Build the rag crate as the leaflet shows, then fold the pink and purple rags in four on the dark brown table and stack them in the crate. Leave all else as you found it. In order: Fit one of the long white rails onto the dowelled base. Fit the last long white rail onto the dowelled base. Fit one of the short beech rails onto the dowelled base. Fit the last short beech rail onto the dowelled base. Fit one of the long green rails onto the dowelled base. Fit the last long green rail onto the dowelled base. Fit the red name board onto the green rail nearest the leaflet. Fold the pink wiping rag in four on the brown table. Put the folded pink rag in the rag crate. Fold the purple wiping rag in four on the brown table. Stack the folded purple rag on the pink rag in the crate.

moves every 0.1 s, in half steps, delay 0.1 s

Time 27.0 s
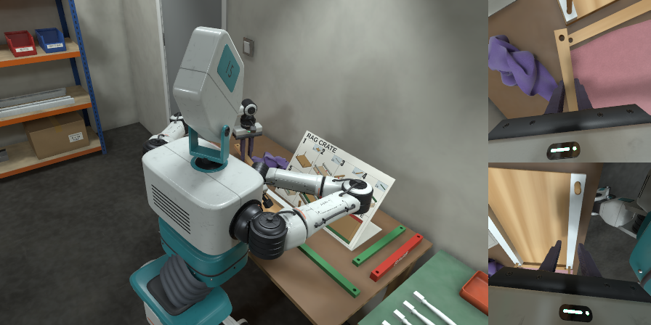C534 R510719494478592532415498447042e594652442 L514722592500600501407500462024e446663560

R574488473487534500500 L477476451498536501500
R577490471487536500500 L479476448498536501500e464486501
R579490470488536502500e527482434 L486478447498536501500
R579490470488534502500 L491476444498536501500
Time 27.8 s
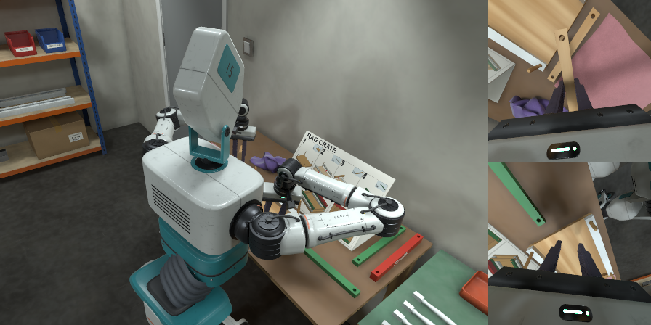C534 R543714481489597523401489500042e605648415 L507712568500600501402500517024e434659560

R576490469489536506500 L497480438498538501500
R577490471489534506500 L497480438498536501500
R577490471490534507500 L494480437498536501500
R579490470491536509500e495496435 L494480437498536501500e501484502
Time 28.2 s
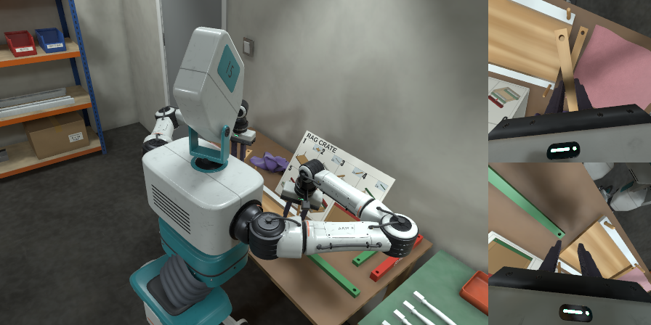C534 R559712475490598519405485527042e607648399 L506708555500600501410500544024e434658560

R579490470491536509500e493496438 L496482441498536501500e503476501
R579490470493534508500e491500444 L497486447498536501500e507480501
R579490470494534510500e490504446 L498496458498536501500
R577490471494536510500e490504455 L500504470500534500500
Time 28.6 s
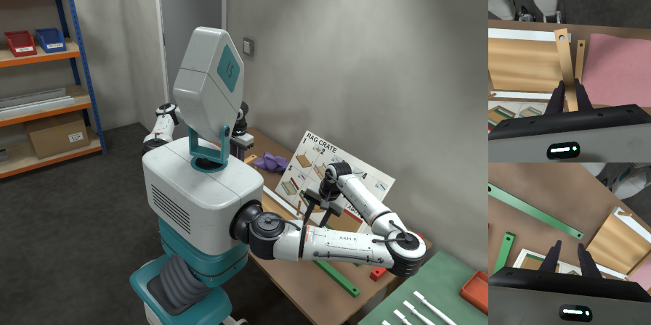C534 R576709468487598516417481552042e605648385 L505704542500600501426499567024e435654560

R576490472494536510500e490502464 L501506484499522498500
R572490474496534509500e491502469
R570490475497534511500e491502469 L500500500498500501500
R565490477497532508500e492498475
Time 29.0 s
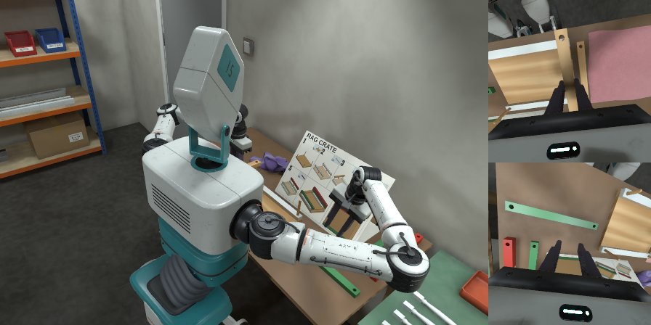C534 R591707463483597516433477571042e603648376 L505705538500600500438500579024e436655560

R540494486498518505500e495496487
Re499500498
hold
R500500500499500498500
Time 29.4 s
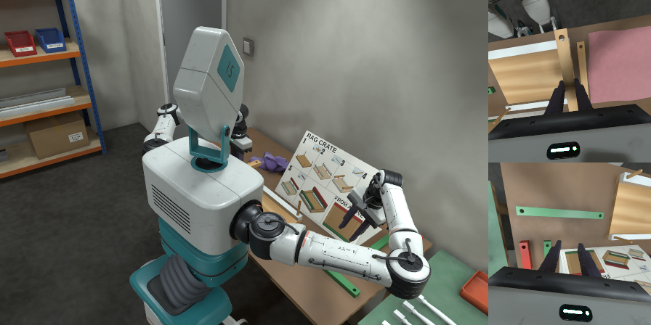C534 R602706459481596518448474582042e602648373 L505705538500600500438500578024e436655560

hold
hold
L498508501
L498516501502500499500
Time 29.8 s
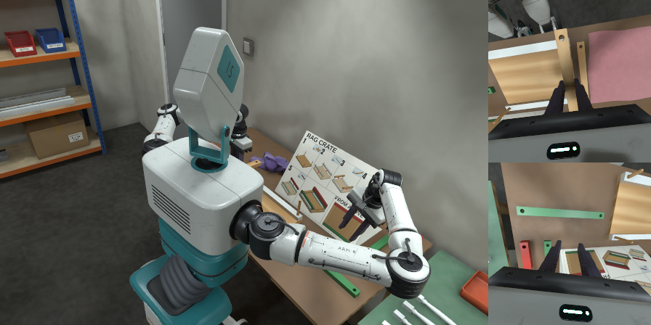C534 R602706459481597518448475582042e602648373 L505705538500600500438500578024e436655560

L498522501
L500522500
L500528500
L500534500
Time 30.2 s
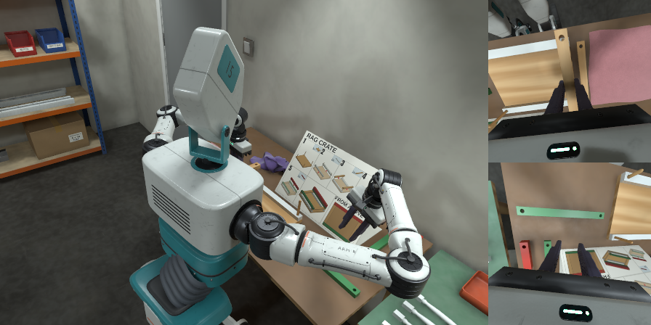C534 R602706459481597518448475582042e602648373 L505709538500600501438500578024e435657560

L500532500
L500528500
L500538500
L500550500
